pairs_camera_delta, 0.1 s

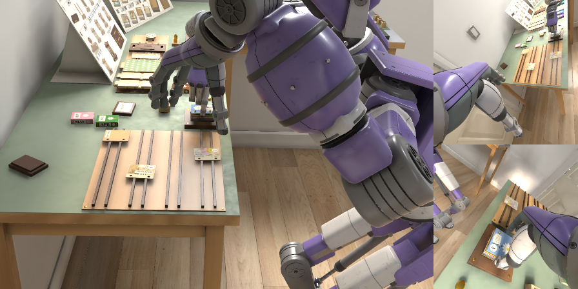R -37 -102 1471, -5 88 47, 0 47 -88, 35, tips 15 12 124, 15 80 125, 6 44 70, -10 41 62. L -33 -48 800, -4 87 50, 68 39 -62, 96, tips 15 12 123, 21 -106 124, 4 -106 125, -13 -107 122. Base. Camera 676, 4 -87 -49

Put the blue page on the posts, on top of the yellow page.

R: position x=+0 y=+3 z=+2 grip=-15 thumb thumb_x=+0 thumb_y=+4 thumb_z=+0 index index_x=+0 index_y=-4 index_z=+0 middle middle_x=+0 middle_y=+0 middle_z=+0 ring ring_x=+0 ring_y=+0 ring_z=+0 | base forward=+0 left=+0 turn_left=+0.0
